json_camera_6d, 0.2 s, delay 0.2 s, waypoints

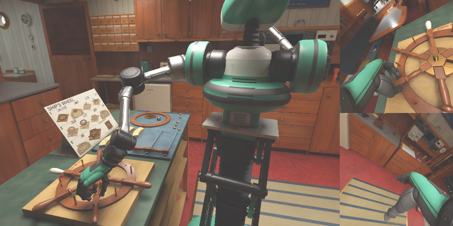R 550 -389 1313, 2 94 34, 43 -31 85, 96, tips 15 -12 123, 21 106 124, 4 106 125, -13 107 122, -28 104 102. L -249 271 673, -1 94 35, 95 -10 28, 25, tips 15 -27 124, 23 -67 126, 6 -67 125, -10 -41 65, -21 -39 59. Base. Camera 558, -2 -94 -34
{"right": {"position": [0.550, -0.389, 1.313], "rotation": [-0.905, -0.129, 0.405, 0.425, -0.310, 0.851], "gripper": 0.096, "thumb": [0.015, -0.012, 0.123], "index": [0.021, 0.106, 0.124], "middle": [0.004, 0.106, 0.125], "ring": [-0.013, 0.107, 0.122], "little": [-0.028, 0.104, 0.102]}, "left": {"position": [-0.249, 0.271, 0.673], "rotation": [-0.300, -0.335, 0.893, 0.954, -0.097, 0.284], "gripper": 0.025, "thumb": [0.015, -0.027, 0.124], "index": [0.023, -0.067, 0.126], "middle": [0.006, -0.067, 0.125], "ring": [-0.010, -0.041, 0.065], "little": [-0.021, -0.039, 0.059]}, "base": [0.000, 0.000, 0.000]}

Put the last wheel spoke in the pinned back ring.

{"right": {"position": [0.551, -0.388, 1.314], "rotation": [-0.905, -0.130, 0.406, 0.426, -0.311, 0.850], "gripper": 0.096, "thumb": [0.015, -0.012, 0.123], "index": [0.021, 0.106, 0.124], "middle": [0.004, 0.106, 0.125], "ring": [-0.013, 0.107, 0.122], "little": [-0.028, 0.104, 0.102]}, "left": {"position": [-0.227, 0.210, 0.719], "rotation": [-0.008, -0.353, 0.936, 1.000, -0.001, 0.008], "gripper": 0.025, "thumb": [0.014, -0.027, 0.124], "index": [0.023, -0.067, 0.125], "middle": [0.006, -0.067, 0.125], "ring": [-0.010, -0.041, 0.065], "little": [-0.021, -0.039, 0.060]}, "base": [0.000, 0.000, 0.000]}
